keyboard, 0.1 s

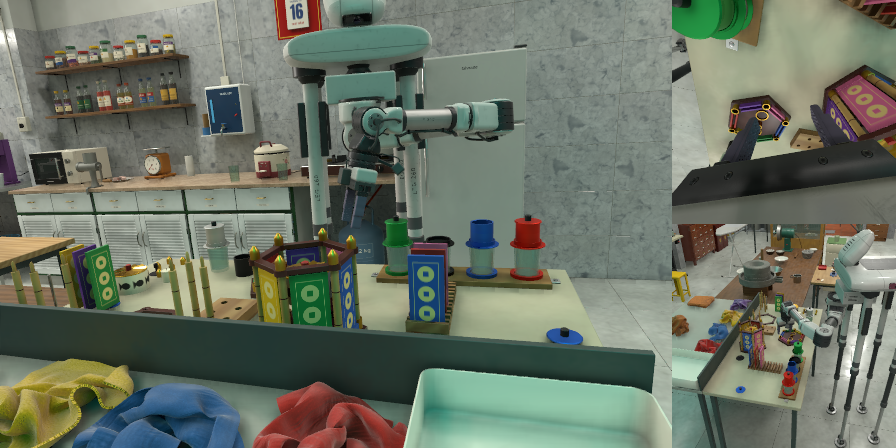R 17 238 1016, -25 97 -6, 24 0 -97, 71. Base. Camera 416, -2 24 97, 100 8 0

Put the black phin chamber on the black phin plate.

> a23 f6 w4 e1 l1
